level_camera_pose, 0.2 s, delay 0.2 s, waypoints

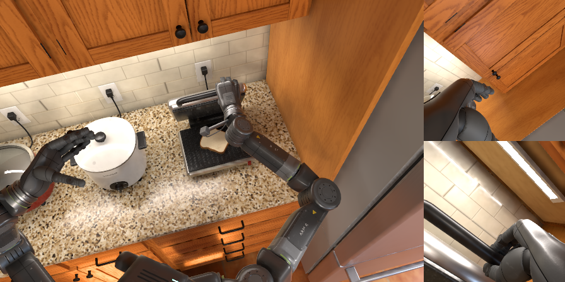R -45 887 750, -12 64 76, -16 -77 62, 4, tips 16 32 124, 21 50 124, 4 52 124, -12 54 121, -28 56 110. L -327 590 334, 100 -8 5, 6 11 -99, 96, tips 15 12 123, 21 -106 124, 4 -106 125, -13 -107 122, -28 -104 102. Camera 1232, -7 85 52, 100 9 0
R489722437488564576484423562004t500500500i500500500m500500500r500500500l500500500 L418648333600492505506511401096t500500500i500500500m500500500r500500500l500500500

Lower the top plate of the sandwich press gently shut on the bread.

R494734415488567573484426565000t498511497i500498499m500501500r499500501l501498499
